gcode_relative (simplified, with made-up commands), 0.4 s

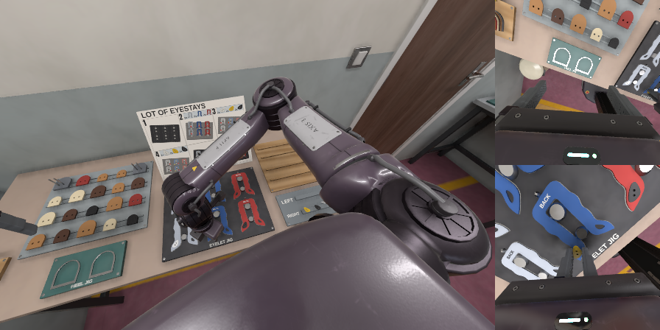R 322 -10 29, 0 0 -100, -86 -50 0, 15. L 446 362 273, 0 0 -100, 0 -100 0, 110. Base. Head -31 53. Camera 119 -37 633, 51 -32 -80, -52 -85 0

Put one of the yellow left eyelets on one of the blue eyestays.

T1 G91 G1 X-0.8 Y-1.1 Z-7.3 A0.0 B0.0 C0.0 S7.2
